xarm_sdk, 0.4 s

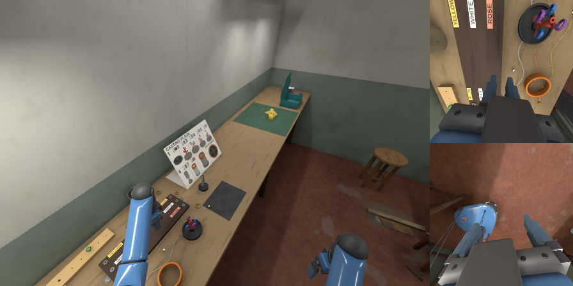R 368 -403 121, 0 0 -100, 0 -100 0, 94. L 535 273 145, 0 -1 -100, -64 -76 0, 22. Base. Camera 118 1 911, 80 1 -60, 2 -100 0
right.set_servo_cartesian([368.2, -402.5, 121.4, -180.0, 0.0, 0.1])
right.set_gripper_position(850)
left.set_servo_cartesian([534.5, 273.2, 144.6, 179.9, -0.4, -40.1])
left.set_gripper_position(199)
base.move(0.0, 0.0, 0.0)

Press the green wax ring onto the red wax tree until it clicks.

right.set_servo_cartesian([368.3, -402.4, 121.3, -180.0, 0.0, 0.1])
left.set_servo_cartesian([515.6, 368.9, 138.2, 180.4, 0.0, -35.8])
base.move(0.1, 0.0, 0.0)
